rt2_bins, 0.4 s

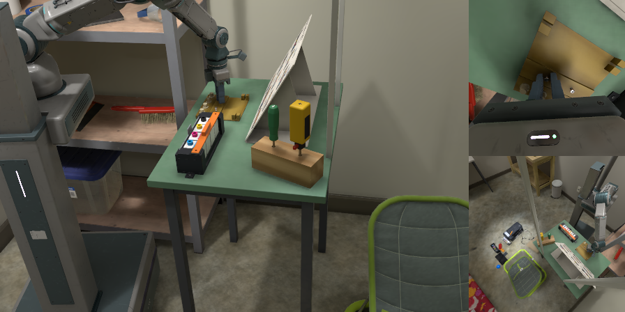R 262 -532 24, 0 0 -100, -93 -37 0, 14. Base. Camera -1382 -698 856, 84 7 -54, 4 -100 -6

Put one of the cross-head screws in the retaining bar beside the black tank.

0 128 128 128 128 126 128 239 128 128 128
